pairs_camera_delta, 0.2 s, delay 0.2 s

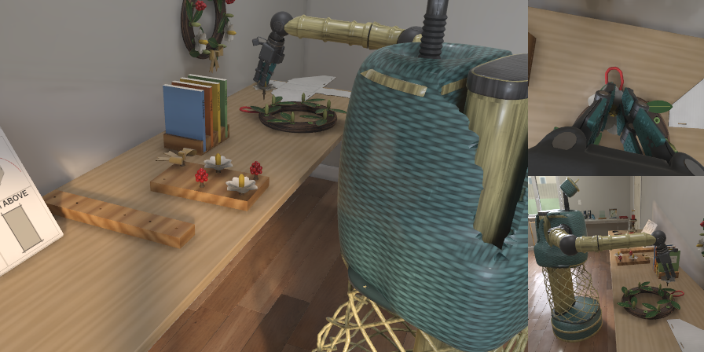R -8 -376 2027, -32 75 58, 57 -34 75, 15. Base. Camera 684, 2 -90 -43

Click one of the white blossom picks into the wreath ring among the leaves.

position x=+6 y=+28 z=+33 rotation rx=+0.2 ry=+0.4 rz=+0.1 grip=-14
